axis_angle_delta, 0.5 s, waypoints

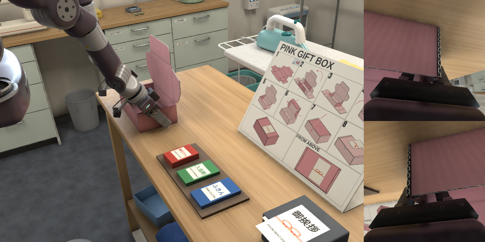R 518 -54 24, 56 -3 -83, 7 100 1, 46. L 529 152 25, 57 -4 -82, 8 100 0, 40. Base. Camera 122 -992 596, 39 78 -50, 87 -48 -7

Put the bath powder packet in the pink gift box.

right position: -1.8 -2.6 8.5; rotation: 0.36 0.93 0.12 12.5; gripper: 5.8
left position: -1.6 1.0 8.6; rotation: 0.54 0.68 -0.49 7.0; gripper: 4.5
base: 0.0 0.0 0.0
